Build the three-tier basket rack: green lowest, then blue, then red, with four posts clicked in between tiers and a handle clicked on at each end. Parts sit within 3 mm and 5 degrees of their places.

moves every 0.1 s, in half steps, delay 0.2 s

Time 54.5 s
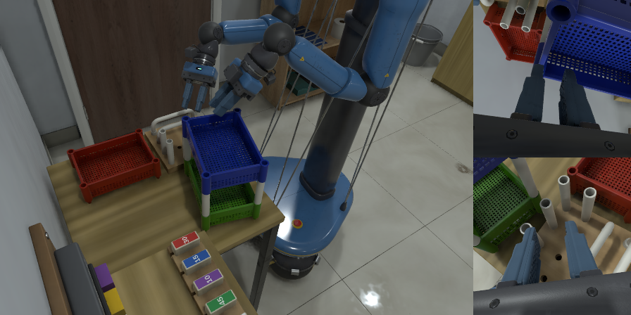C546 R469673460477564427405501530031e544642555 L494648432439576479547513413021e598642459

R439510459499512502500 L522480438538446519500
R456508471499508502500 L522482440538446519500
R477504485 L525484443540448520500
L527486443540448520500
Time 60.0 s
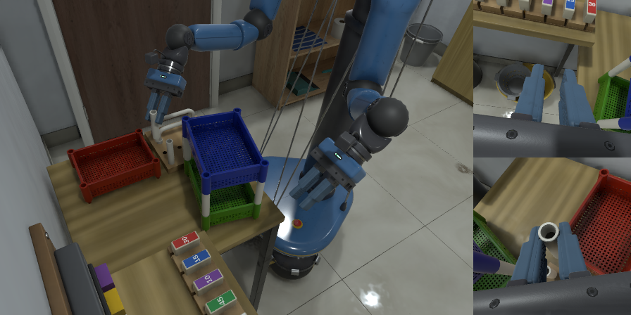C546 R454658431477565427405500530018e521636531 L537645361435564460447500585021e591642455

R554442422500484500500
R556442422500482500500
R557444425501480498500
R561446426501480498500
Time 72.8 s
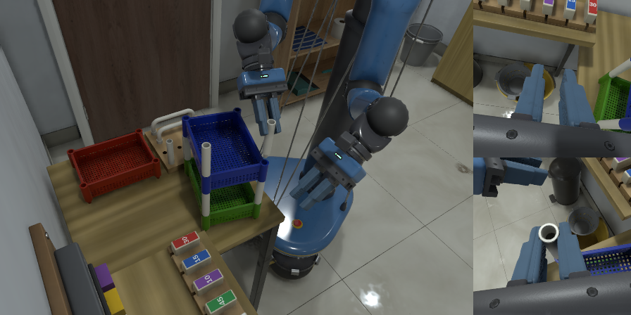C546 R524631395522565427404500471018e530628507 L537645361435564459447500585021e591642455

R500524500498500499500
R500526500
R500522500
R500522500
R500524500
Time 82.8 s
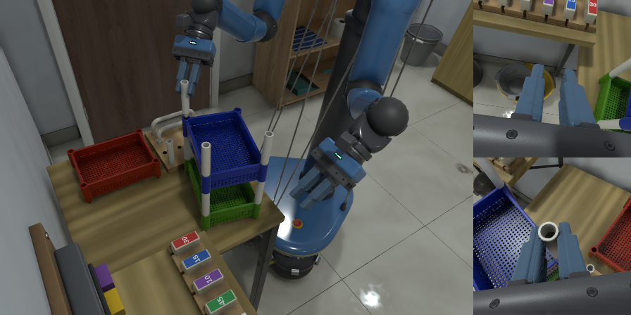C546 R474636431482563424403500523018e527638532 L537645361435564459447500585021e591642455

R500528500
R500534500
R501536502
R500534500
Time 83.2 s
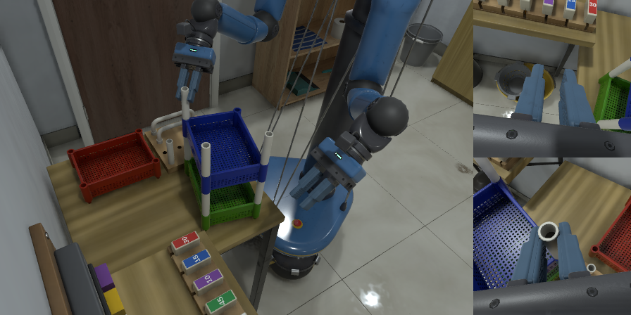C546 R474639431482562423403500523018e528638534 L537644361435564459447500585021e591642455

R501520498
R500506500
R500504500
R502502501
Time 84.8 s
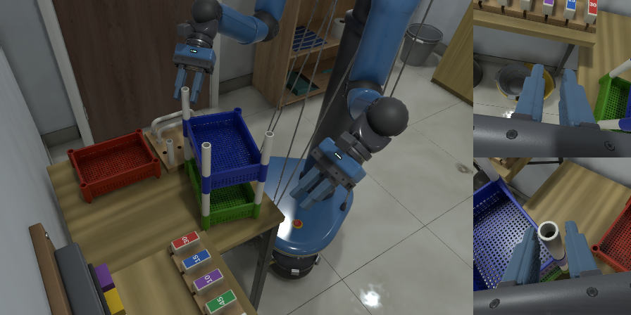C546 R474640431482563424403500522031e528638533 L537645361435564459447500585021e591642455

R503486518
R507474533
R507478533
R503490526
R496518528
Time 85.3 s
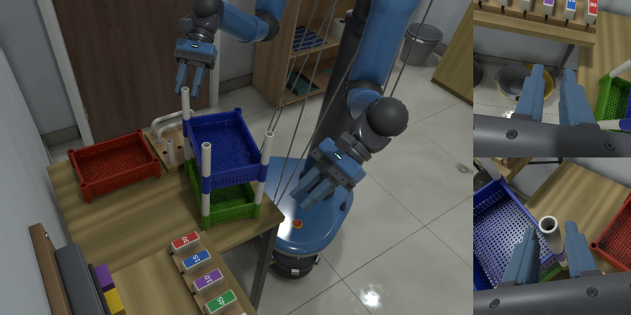C546 R475636436482563424403500523031e529639536 L537645361435564459447500585021e591642455

R487546532
R475570530
R468586524502500499500
R462592510502504499500
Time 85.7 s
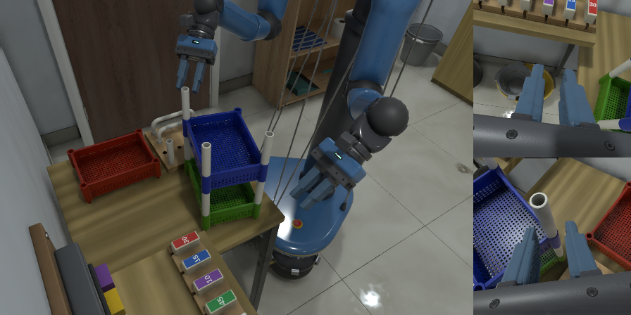C546 R473643442482563424403500522031e532641542 L537645361435564459447500585021e591642455

R456592495502508501500
R462590489502510501500
R471582485500512500500
R484564485500508500500
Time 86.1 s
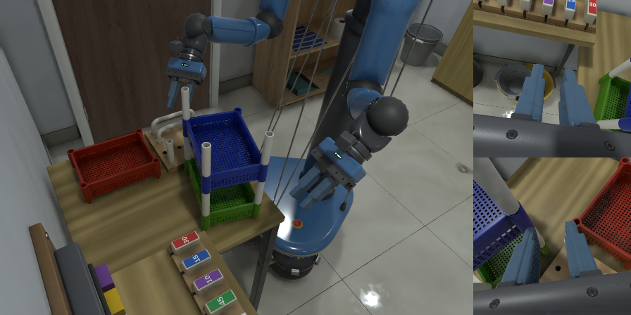C546 R465663444480564426403500526031e532641543 L537645361435564459447500585021e591642455

R491544487502504501500
R496522493
R501506498500502500500
hold
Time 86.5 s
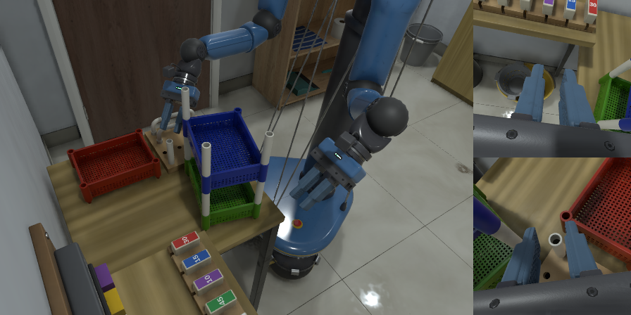C546 R461676441477564427405500531031e530640541 L537645361435564459447500585021e591642455

hold
hold
R500500500
R497508495
R496520486
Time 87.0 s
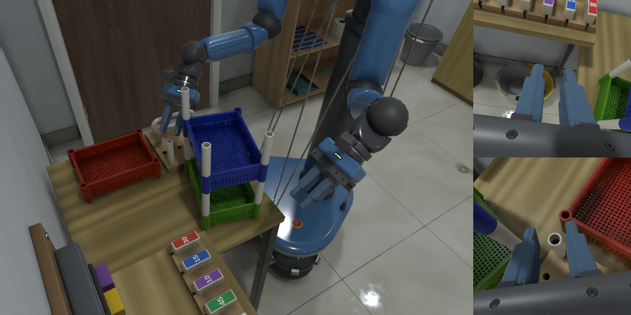C546 R461676441476564427405500531031e531640541 L537645361435564459447500585021e591642455

R496534484
R498546491
R501548498
R500542500
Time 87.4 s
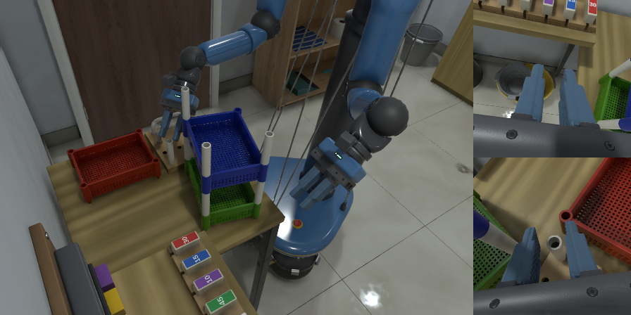C546 R460682438476564427405500531031e529640539 L537645361435564459447500585021e591642455

R499528502
R499512502
hold
hold
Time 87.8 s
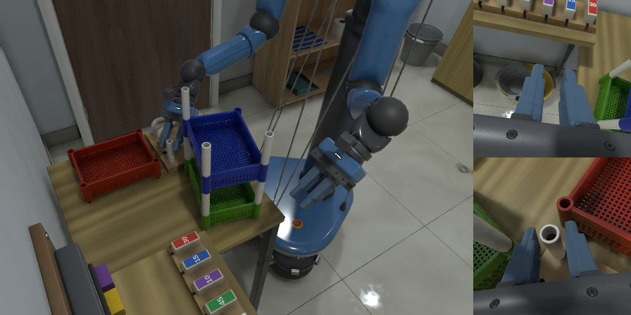C546 R460690438476564427405500531031e528640539 L537645361435564459447500585021e591642455

hold
hold
R500498500500500500469
hold
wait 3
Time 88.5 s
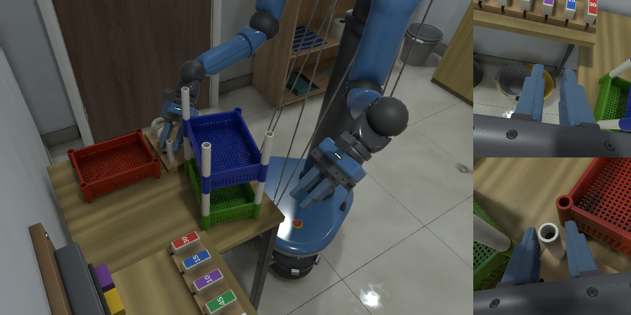C546 R460690438476564427405500531026e528640539 L537645361435564459447500585021e591642455

hold
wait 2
R500480500
R499460502
R504458507
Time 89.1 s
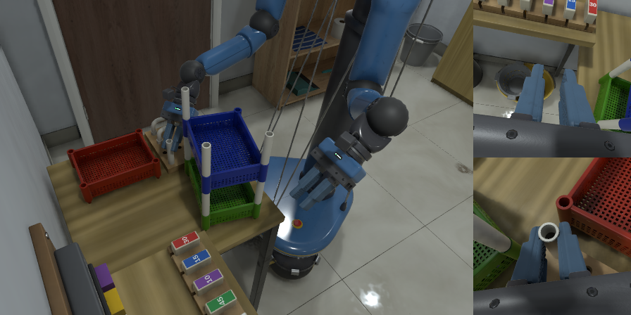C546 R460690438476564427405500531018e529640539 L537645361435564459447500585021e591642455

R509460513500498500500
R519444520500494500500
R530424525500488500500
R541412524500482500500
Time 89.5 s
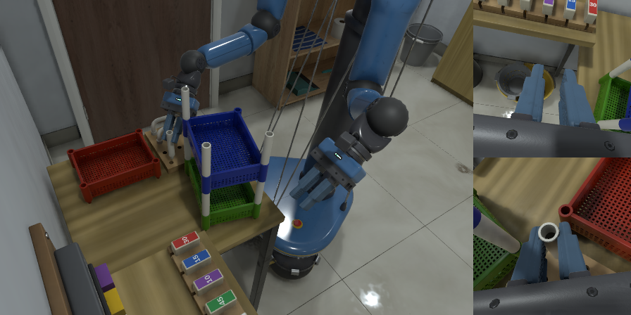C546 R462680440477564427405500530018e531641542 L537645361435564459447500585021e591642455

R547406518500478500500
R553406511500476500500
R558408506499478498500
R562412501501480498500
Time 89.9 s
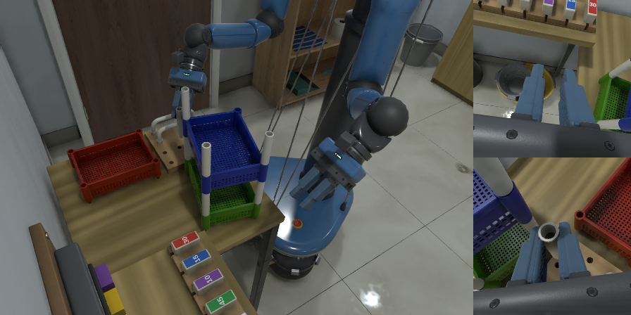C546 R471660445487564425401499517018e534641544 L537645361435564459447500585021e591642455

R567414499500484500500
R574420496500488500500
R578430496500490500500
R584446491498492499500
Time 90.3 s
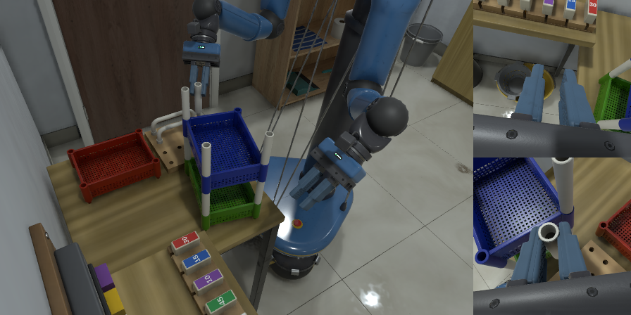C546 R483643446496565424400500505018e533641543 L537645361435564459447500585021e591642455

R584464489499492498500
R570484489501492498500
R549498489
R524502495500498500500
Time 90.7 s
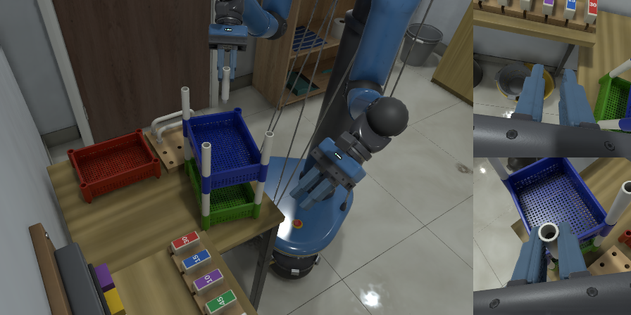C546 R503631444501564423400500498018e536641543 L537645361435564459447500585021e591642455

R509500498
hold
hold
R498512499498500499500
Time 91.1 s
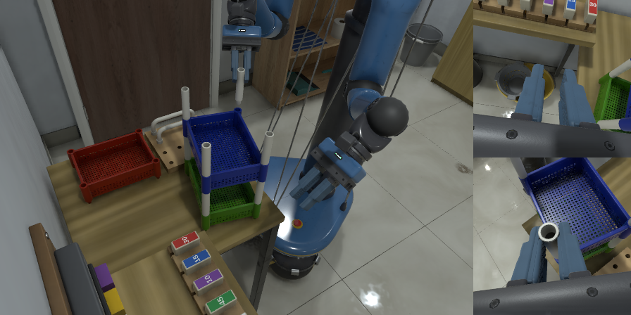C546 R508631442503565424400500497018e537641543 L537645361435564459447500585021e591642455

R498526499
R499528502498500501500
R499524502
R502522501500500500500
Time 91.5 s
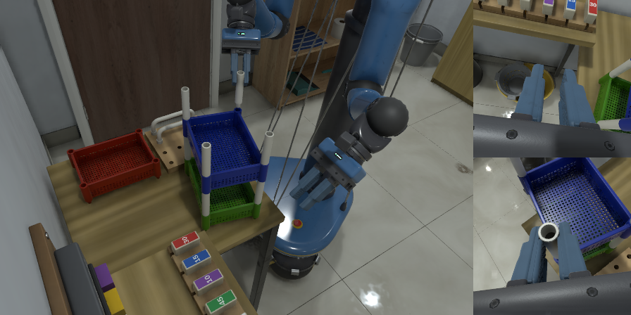C546 R508635442503564423400500497018e539642546 L537645361435564459447500585021e591642455

R500522500
R500526500
R500530500
R500532500
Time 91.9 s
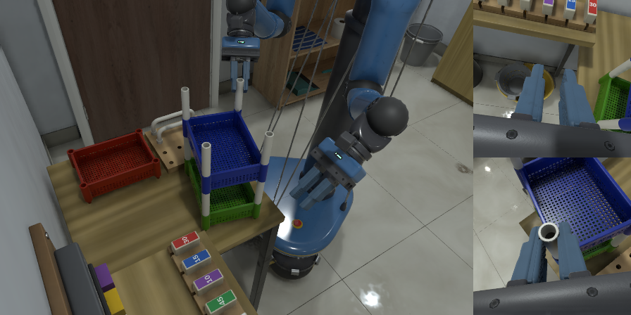C546 R508639442503563422400500497018e540642549 L537645361435564459447500585021e591642455

hold
R499518498
R498506499
R498502499
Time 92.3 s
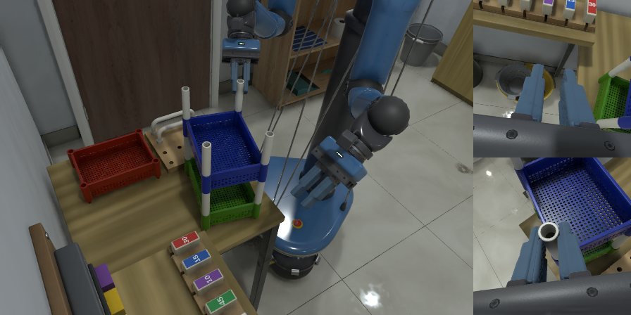C546 R508639443502561421400499496018e540642550 L538644361435564459447500585021e591642455

hold
hold
hold
R500502500
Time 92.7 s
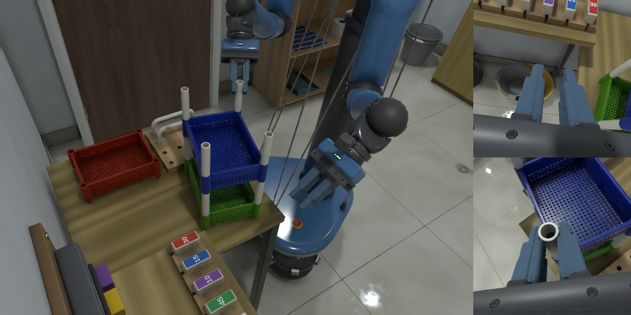C546 R508640442503562422400500496018e540642549 L537645361435564459447500585021e591642455

hold
R500502500502500499513
hold
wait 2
R500502500502500501500
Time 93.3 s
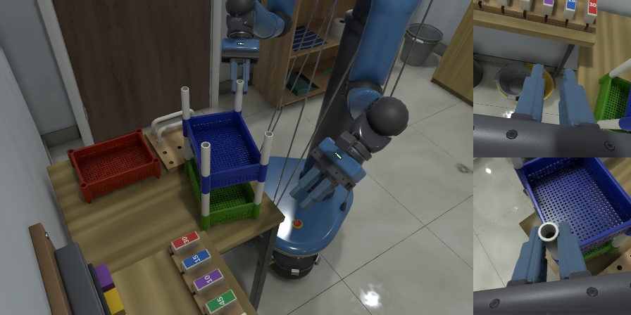C546 R508640442503563422400500497018e540642549 L537645361435564459447500585021e591642455

hold
R500498500
hold
hold
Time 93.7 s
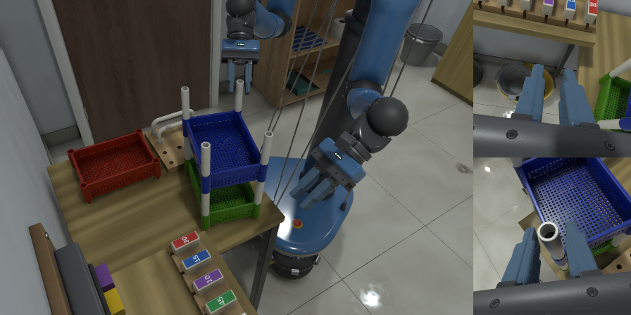C546 R508640442502563423400500497031e540642549 L537645361435564459447500585021e591642455

hold
R499486516
R499474533
R498476535
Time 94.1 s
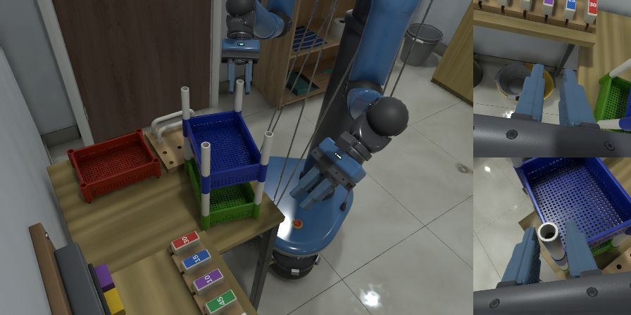C546 R508639444503563423400500497031e540642549 L537645361435564459447500585021e591642455

R492486527501498504500
R475504528501492517500
R453522534503488532500
R428536533507484548500
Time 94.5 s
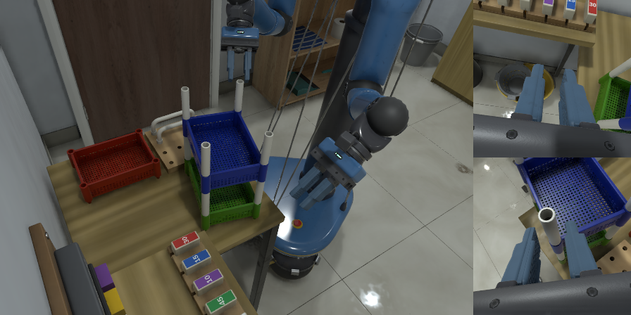C546 R505636451501564423400494494031e542642552 L537645361435564459447500585021e591642455

R411544526509480557500
R408546517514476560500
R407546506518476561500
R409544497522476561500
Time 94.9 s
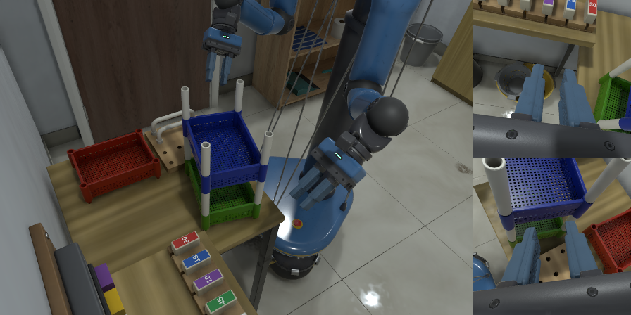C546 R487645457486567427413457477031e542642553 L537645361435564459447500585021e591642455

R413542491525474559500
R413540490527472558500
R416540488530472554500
R416540488535470552500
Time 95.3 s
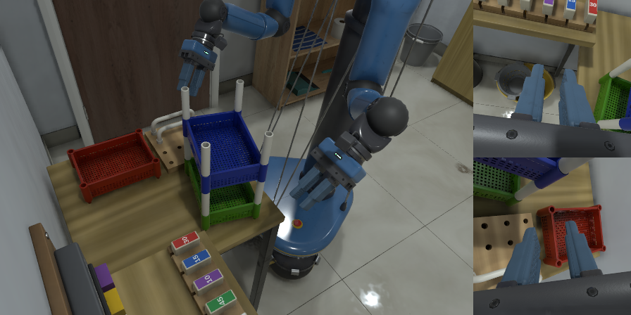C546 R468655456470569435446431452031e537642548 L537645361435564459447500585021e591642455

R418538489537470550500
R418538489539468547500
R417538486540466543500
R417536486540464541500
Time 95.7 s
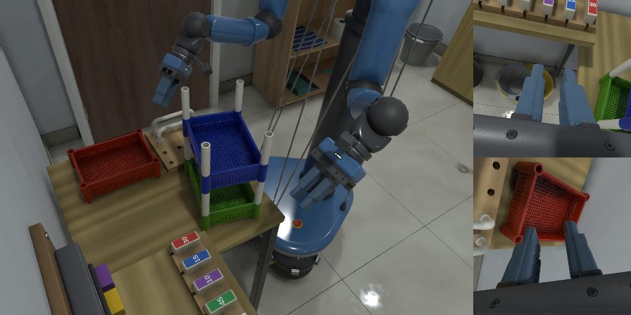C546 R449664454457572446487436424031e529640540 L537645361435564459447500585021e591642455

R414536488543464539500
R411538485546464536500
R410536480545464532500
R417532478540466526500
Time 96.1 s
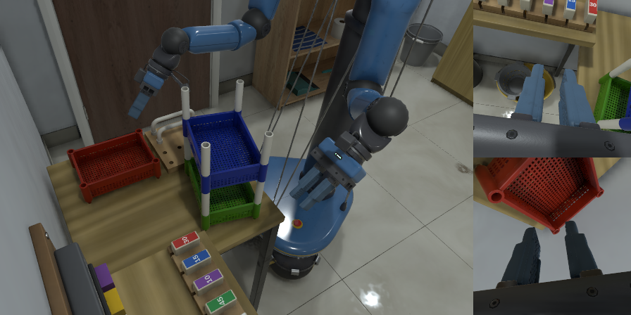C546 R432671451450574456521461410031e521637533 L537645361435564459447500585021e591642455

R428528477535472523500
R445520480527480516500
R465510486516488509500
R481502493507494504500
